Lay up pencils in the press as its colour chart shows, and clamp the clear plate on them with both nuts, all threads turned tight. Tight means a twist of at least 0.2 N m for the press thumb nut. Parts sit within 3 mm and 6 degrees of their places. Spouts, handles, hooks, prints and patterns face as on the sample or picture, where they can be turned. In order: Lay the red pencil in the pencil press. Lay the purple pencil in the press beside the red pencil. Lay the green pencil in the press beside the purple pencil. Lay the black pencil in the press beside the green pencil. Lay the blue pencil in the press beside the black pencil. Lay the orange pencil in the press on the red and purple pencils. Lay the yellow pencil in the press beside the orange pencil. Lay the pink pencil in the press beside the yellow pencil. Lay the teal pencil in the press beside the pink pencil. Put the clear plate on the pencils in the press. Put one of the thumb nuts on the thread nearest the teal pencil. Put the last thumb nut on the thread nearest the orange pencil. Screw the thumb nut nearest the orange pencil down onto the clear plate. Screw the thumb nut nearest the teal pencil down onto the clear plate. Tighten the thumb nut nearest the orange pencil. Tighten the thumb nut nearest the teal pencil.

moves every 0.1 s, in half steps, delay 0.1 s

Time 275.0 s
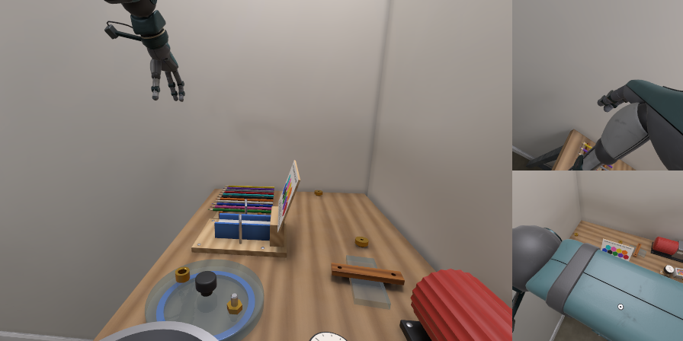C515 R434495437500600500520500598096t515488623i521606624m504606625e415450322

hold
R500496500
R500488500e500488500
R500474500e500472500
R500462500e500460500
R500454500e500456500
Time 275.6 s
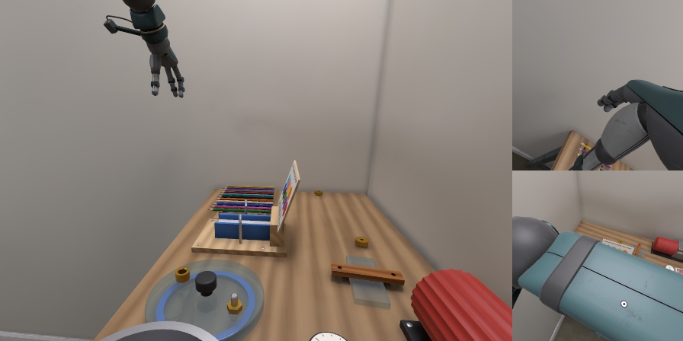C515 R434491437500600500520500598096t515488623i521606624m504606625e415447322

R500446500e500456500
R501448498e500456500
R501456498e500458500
R500458500e500458500
R500458500e500458500
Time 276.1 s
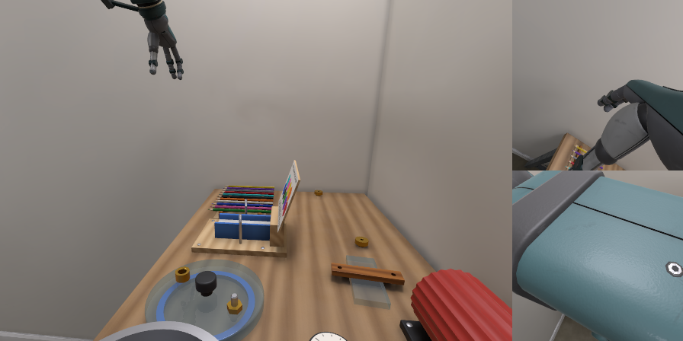C515 R435478437500600500520500598096t515488623i521606624m504606625e415436322

R500458500e500458500
R500458500e500458500
R500458500e500458500
R500460500e500458500
R500458500e500458500
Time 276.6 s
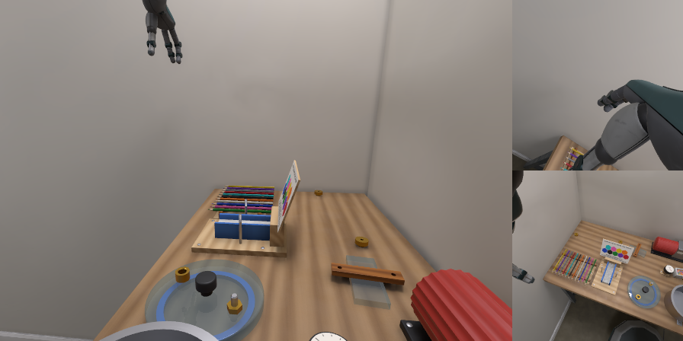C515 R434467437500600500520500598096t515488623i521606624m504606625e415425322

R500456500e500458500
R500460500e500458500
R500462500e500458500
R501468498e501458498
R501478498e499466497
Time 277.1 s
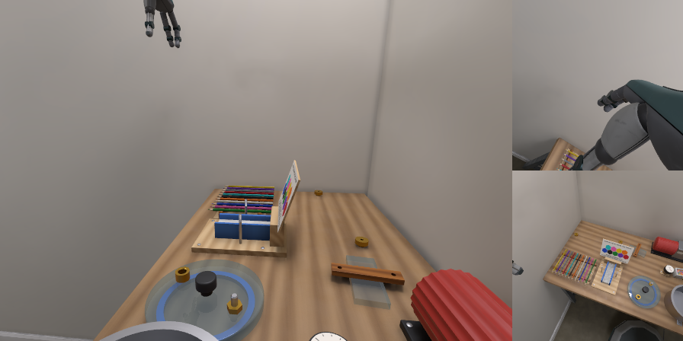C515 R434456437500600500520500598096t515488623i521606624m504606625e415413322

hold
hold
hold
hold
hold
Rm500498500
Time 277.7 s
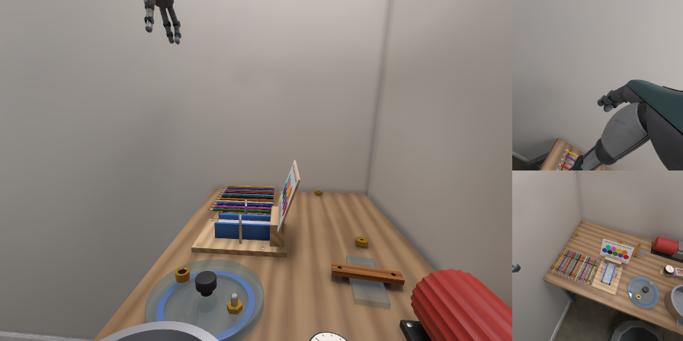C515 R434454437500600500520500598096t515488623i521606624m504606625e415409322

Ri498500500m500481499
Ri496500500m500456485
Ri495500500m501445462
Rm502459456
Ri498500500m502483469
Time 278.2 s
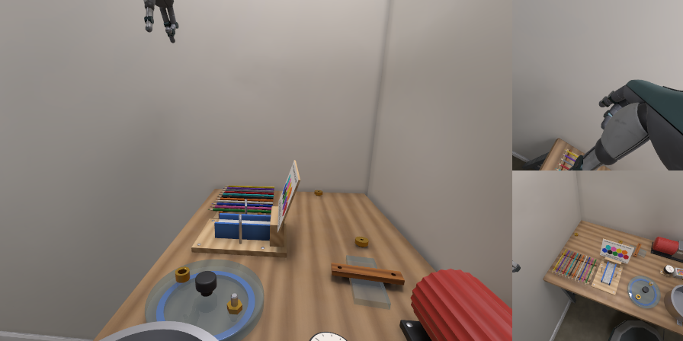C515 R435454437500600500520500598076t515488623i517605624m505552599e415409322

hold
Rm500499494
Rt500501500i500499500m500500496
R482514504500496500500t500511501i500489501m500500497
R454534508498490499500t500513501i500488501
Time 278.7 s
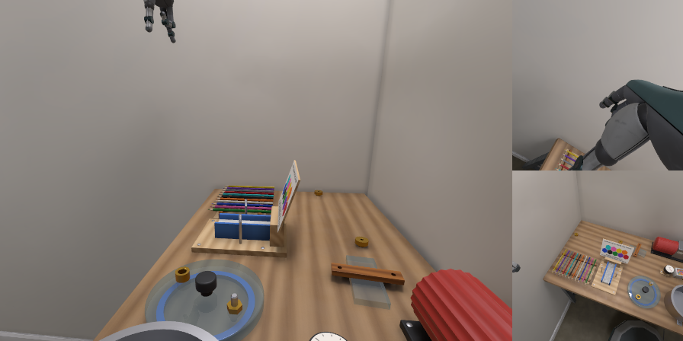C515 R434454437500600500520500598069t515489623i516604624m506544575e415409321

R425556510497484498500t500515501i500485501
R403572509497480498500t500513500i500486500
R391580502497478498500t500513500i500487500
R386582498497476498500t500513500i500488500
R386580491497476498500t500512500i500488500
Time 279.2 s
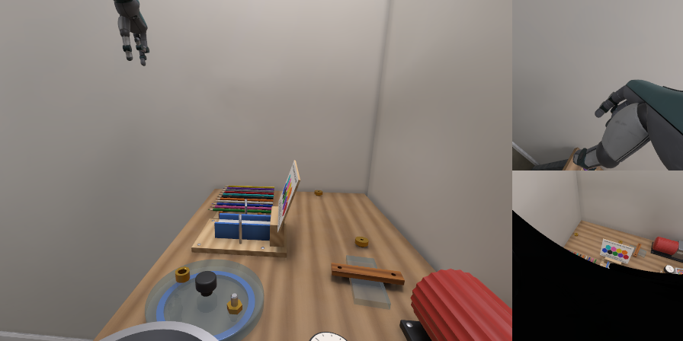C515 R412472439502600497503503600036t515511624i516581625m506544575e410410323

R386580482497476498500t500510500i500488500
R389580474497476498500t500509500i500488500
R391578466497476498500t500509500i500488500
R392578460497476498500t500510500i500490500
R394578452497476498500t500511500i500494500
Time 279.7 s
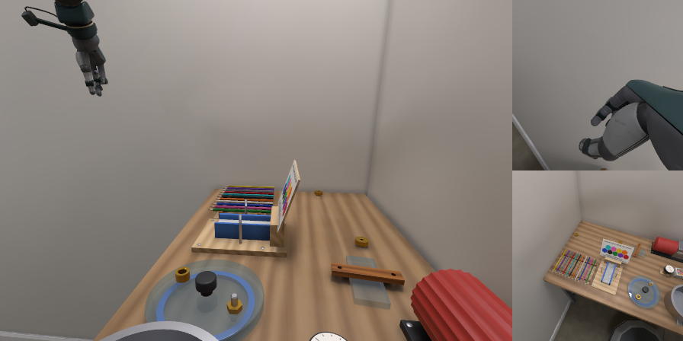C515 R384493433505600495481506598011t515526625i516562626m506544575e402411325

R396578444497476498500t500503499i500495499
R400576437498476499500t501512496i502486495m500500497
R404574430498476499500t500504499i501495499m500500499
R410572424498474496500t501511497i502491497m500500498
R415572415498474496500i501495498m500500497
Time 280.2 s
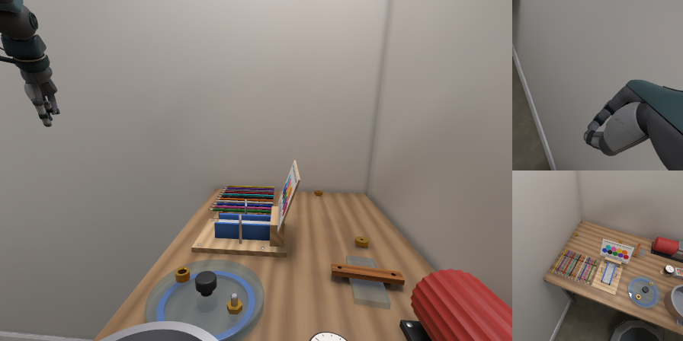C515 R359514417509599494459509591000t516538623i517551624m506544573e394411324

R421572409497474498500t499498501i499503501m500500501
R426570403497476498500t499497502i498507502m500500503
R434566401498474496500m500500503
R446554409498478496500
R461542427497482498500
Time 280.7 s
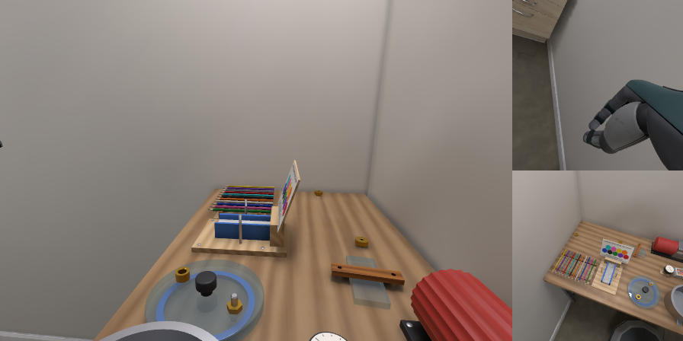C515 R341532393514599495439513578000t515536624i516556625m506544574e385412322

R476524454498490499500i500501500
R489510480
hold
hold
hold
hold
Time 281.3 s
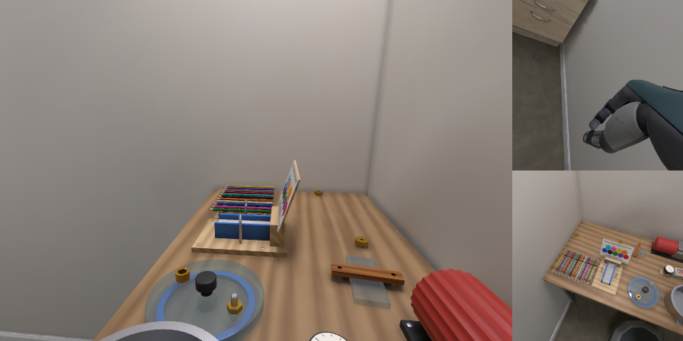C515 R336536385515599495435514574000t515536625i516557625m506544574e382413321

B500500499
B501500494
B502500484
B503500471
B505500460
B506500450
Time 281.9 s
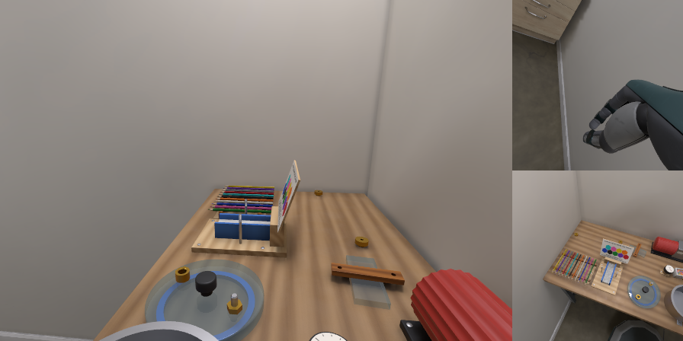C515 R342536388515599494438514577000t515536625i516557625m506544574e384413322

R502500501 B507500442
B508500434
R503500499 B509499428
B510499423
B510499421
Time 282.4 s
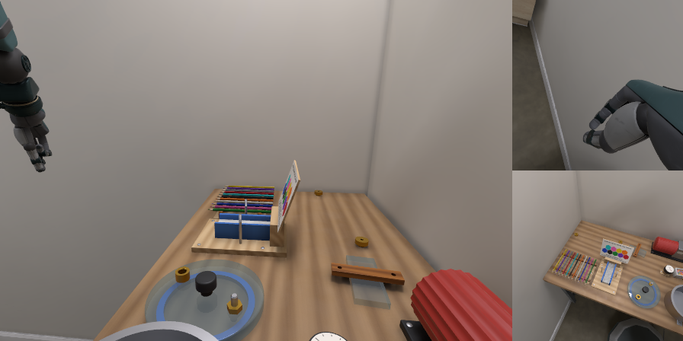C515 R371536399513599491456514589000t515536625i516557625m506544574e399413326

B510499420
B510499420
B510499421
B509499425
B509499430
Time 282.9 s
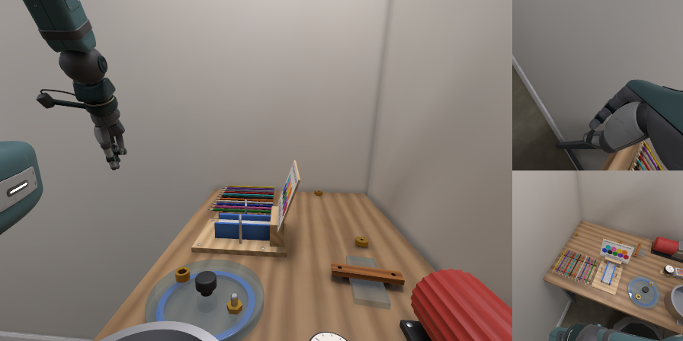C515 R414536404510599487484514598000t515536625i516557625m506544574e418413326

B508499437
B507500445
B505500454
B504500463
R498498501 B503500474
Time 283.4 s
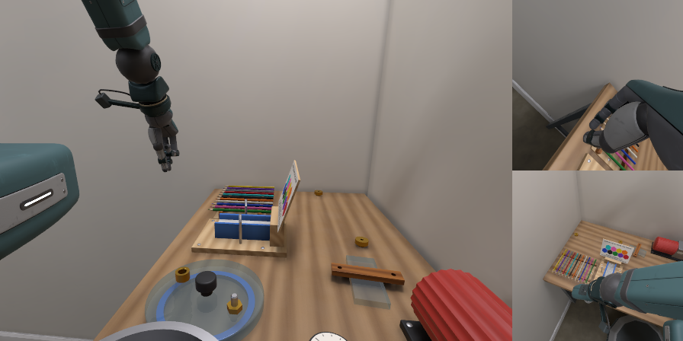C515 R445536400507599486506514599000t515536625i516557625m506544574e432413322

B502500485
R498500501 B504500496
B515500502
B531500505
B545500506
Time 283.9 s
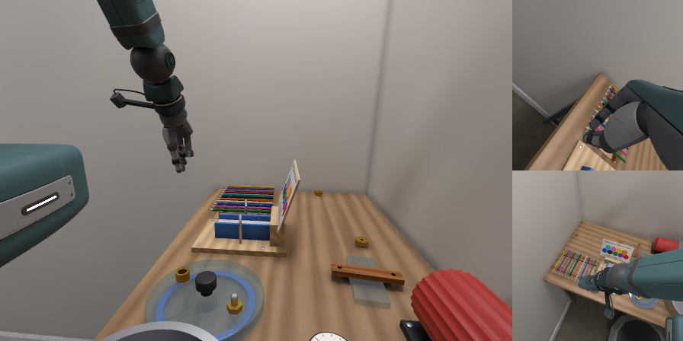C515 R453536398507599485511514598000t515536625i516557625m506544574e438413321

B550500507
B546500507
B534500505
B517500503
hold
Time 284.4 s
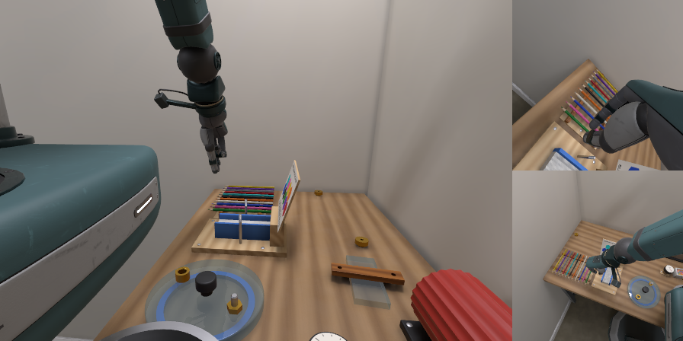C515 R475537397506599485509514599000t515536625i516557625m506544574e459413320

hold
hold
hold
hold
hold
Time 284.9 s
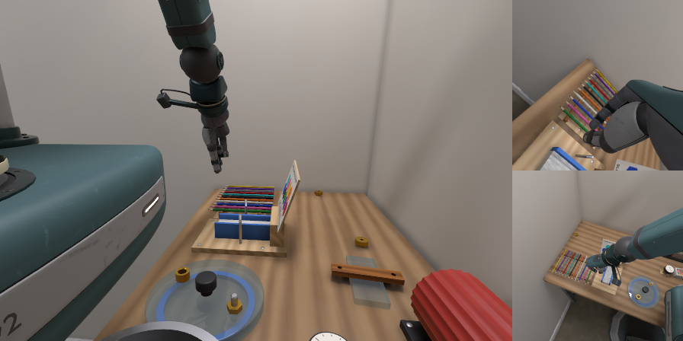C515 R475536397506599485509514599000t515536625i516557625m506544574e460413320

hold
hold
hold
E511503
E535510
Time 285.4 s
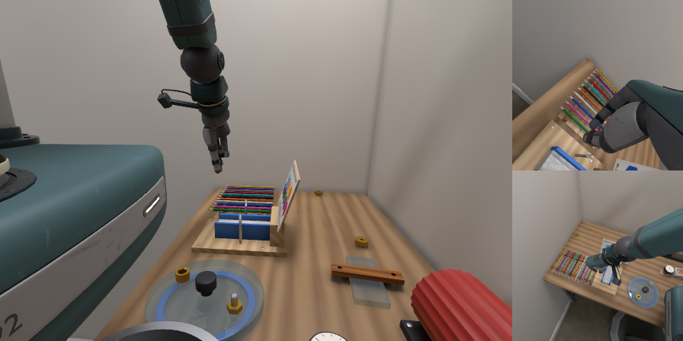C515 R475536397507599485509514599000t515536625i516557625m506544574e460413320

E567519
E599528
E626535
E645540
E653542
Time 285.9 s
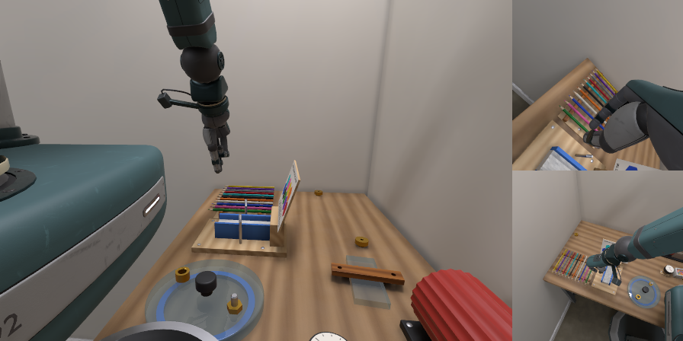C515 R475536397507599485509514599000t515536625i516557625m506544574e460413320

E650542
E635538
E611531
E578522
hold
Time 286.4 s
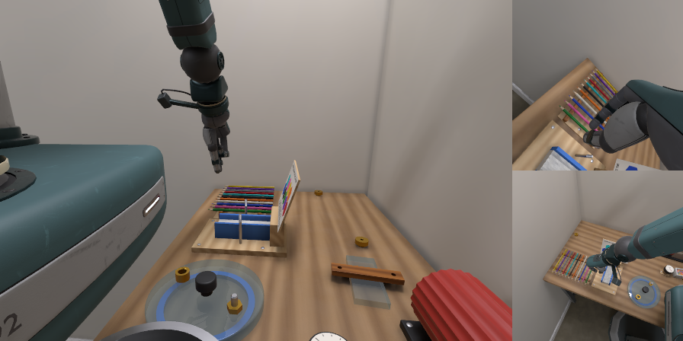C515 R475536397507599485509514599000t515536625i516557625m506544574e460413320

hold
hold
hold
hold
hold
hold
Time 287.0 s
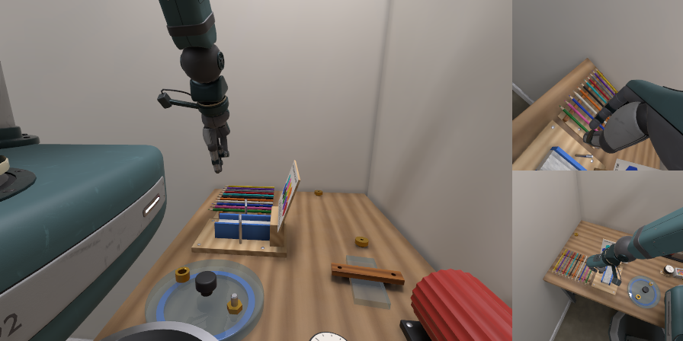C515 R475536397507599485509514599000t515536625i516557625m506544574e460413320

R527486496494492495500
R556470490485484489500
R576456484481480486500
R586450477478476486500
R590444472477474487500
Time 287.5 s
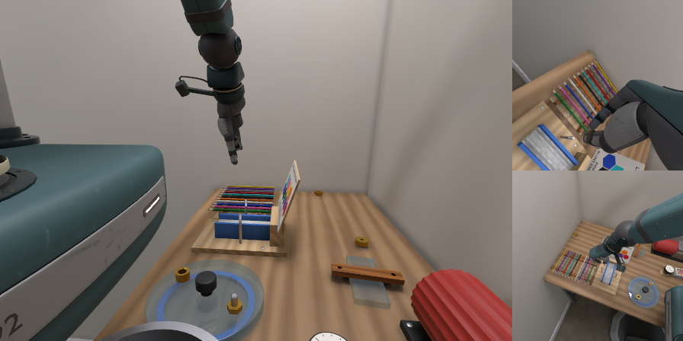C515 R487530394516596477499524597000t515536625i516557625m506544574e463412318

R589440468476472490500
R588436462476472493500
R583436458477474494500
R569444463483478497500
R552458469487482499500
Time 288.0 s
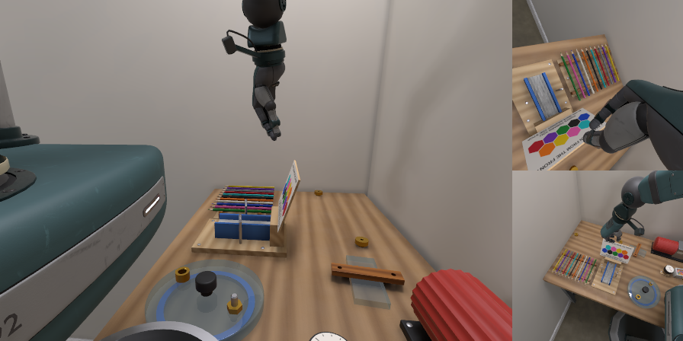C515 R509513385531588463479544587000t515536625i516557625m506544574e468410312

R531476481492490498500
hold
hold
hold
R481514518504508502500
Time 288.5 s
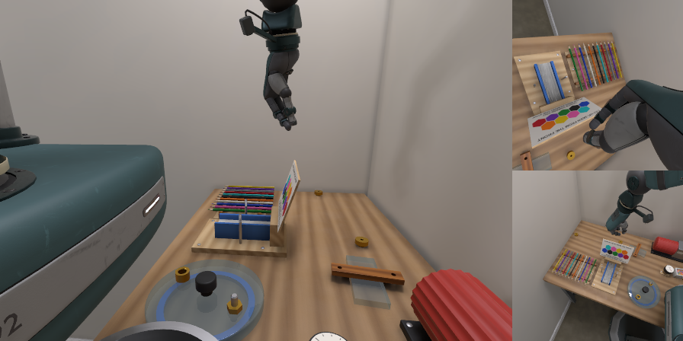C515 R515509382534586462474548584000t515536625i516557625m506544574e469409310

R461528542509514503500
R444540560512520504500
R435546568516524506500
R430548572519524506500
R427548574520524508500
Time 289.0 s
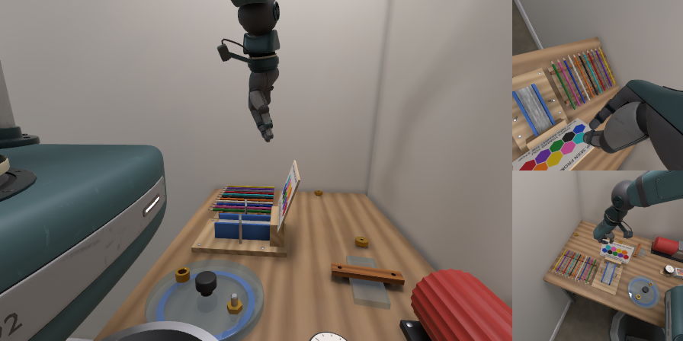C515 R503518395525591465486539591000t515536625i516557625m506544574e468412317

R427548574520524508500
R427548574521524510500
R429548573521524513500
R433550572521522513500
R451558574518516509500
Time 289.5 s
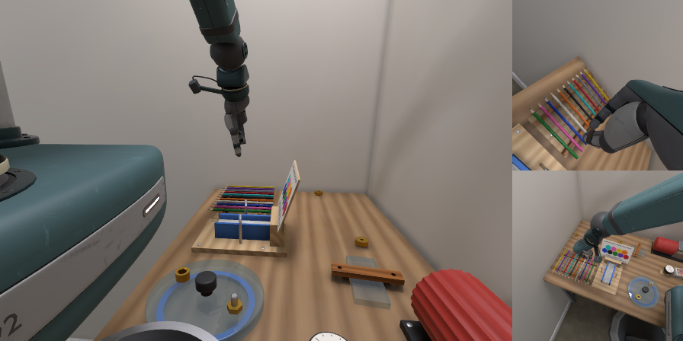C515 R484531415510597478504522597000t515536625i516557625m506544574e464419328

R471568575516510506500
R491576576511504502500
R504580577510500500500
R510580575511500498500
R512578571511500498500
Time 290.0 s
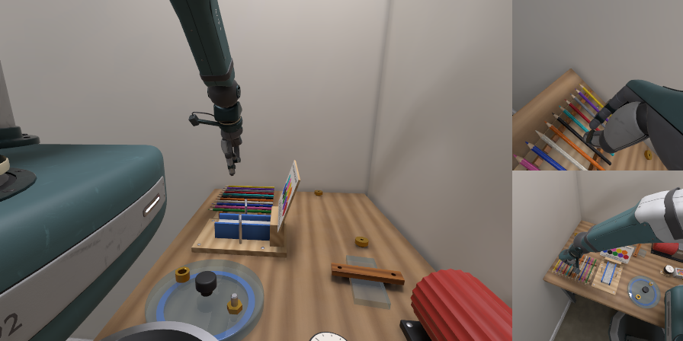C515 R480550435505599487510512599000t515536625i516557625m506544574e464436344

R511564558
R509548542506500498500
R505524521
R502508506
hold
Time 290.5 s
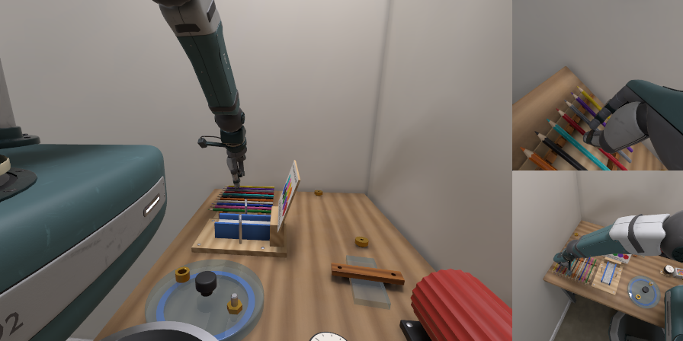C515 R482563446506599492510508599000t515536625i516557625m506544574e466453354

hold
R500512500
R500522500
R500524500
R500518500
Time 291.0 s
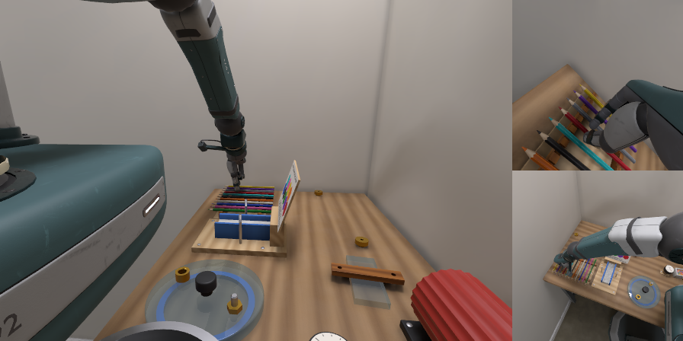C515 R482566446506599492510507599000t515536625i516557625m506544574e466455354

R500512500
R499510498
R501508497
hold
hold
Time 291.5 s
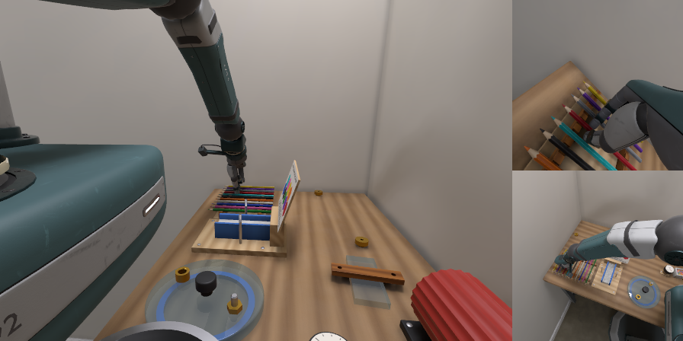C515 R482569446506600492510507599000t515537624i516557625m506544574e466457355

R500502500
Rt500501500i500499500
Rt500503499i500498499m500500498
Rm500500497
hold
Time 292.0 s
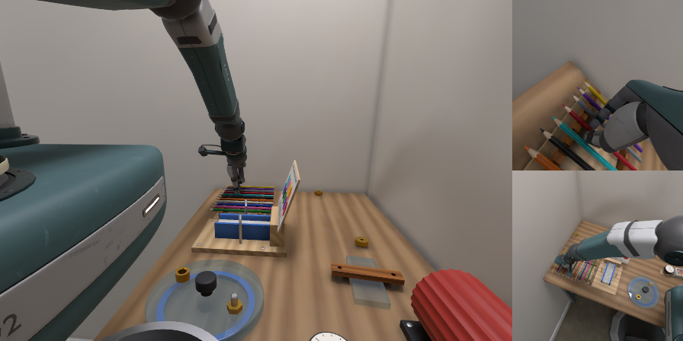C515 R482569446506600492510507599000t515537624i516557625m506544573e466457355

Ri500499500m500500498
hold
hold
R500490500
R500480500
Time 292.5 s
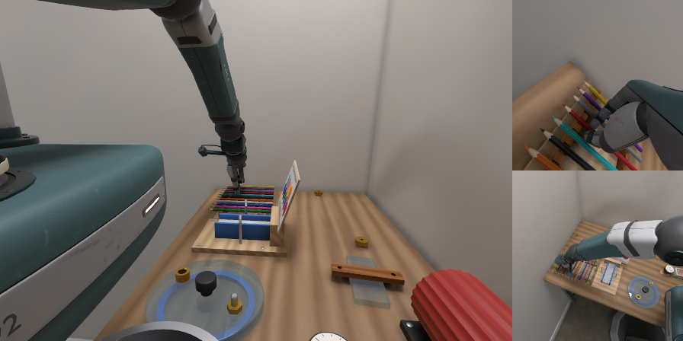C515 R482569446506599492510507599000t515537624i516557625m506544571e467457355

R500472500
R499468498m500500499
R499454496
R499446488498500501500
R495450465494502502500
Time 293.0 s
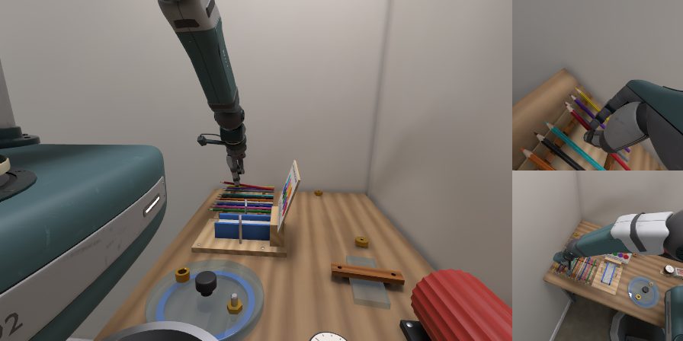C515 R482559446506600492510507599000t515538624i516557625m506544570e466451353

R490462436485500503500
R486472413481500504500
R484476402479500505500
R482478396479500505500
R483478393476500504500
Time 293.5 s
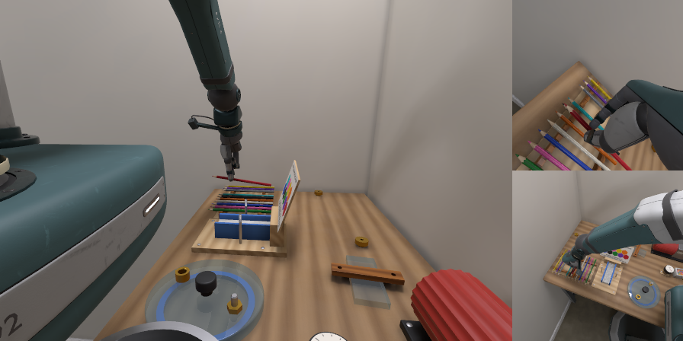C515 R479551426504598479510520597000t515538624i516557625m506544570e465436345

R484480395475500505500
R484484399475500505500
R484490406471502508500
R485498414468502507500
R488510426475502505500
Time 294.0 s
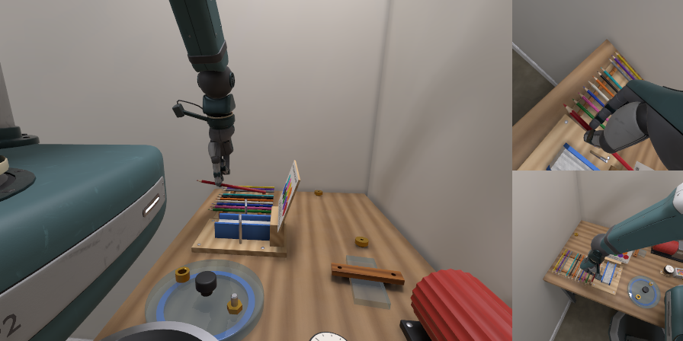C515 R474546399499591458509542590000t515538624i516557625m506544570e463424334

R490520436483500504500
R490524444489500502500
R493522451494500502500
R497514471496500501500
hold
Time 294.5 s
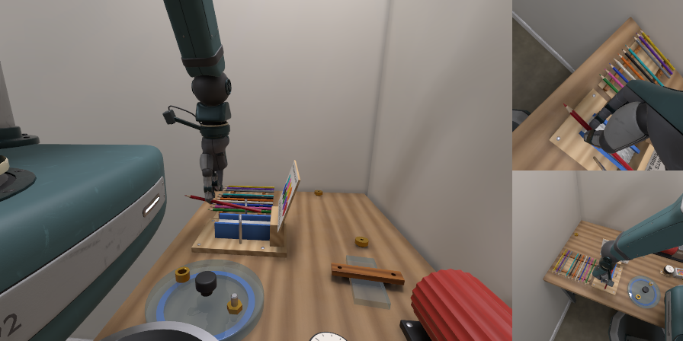C515 R472551383497585448508552585000t515538624i516557625m506544570e463422332

hold
hold
R500518500500498500500
R503538501500494500500
R504544502500492500500
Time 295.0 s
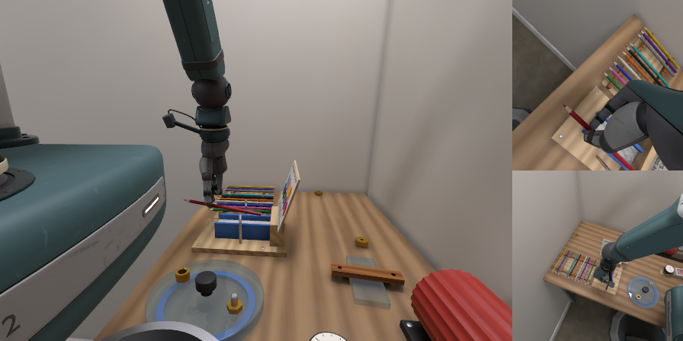C515 R472554383497585447507553584000t515538624i516557625m506544570e463423333

R501538502
R500530500
R502524499500504500500
R502520499500508500500
R502518499501510502500
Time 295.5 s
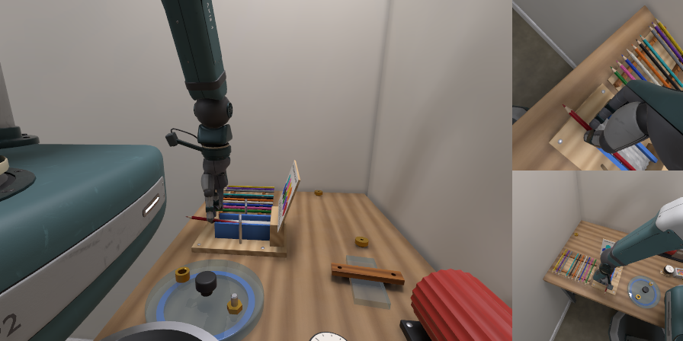C515 R472563383498584447506554584000t515538624i516557625m506544570e465429339

R500510500
hold
R499502498500502500500
hold
hold
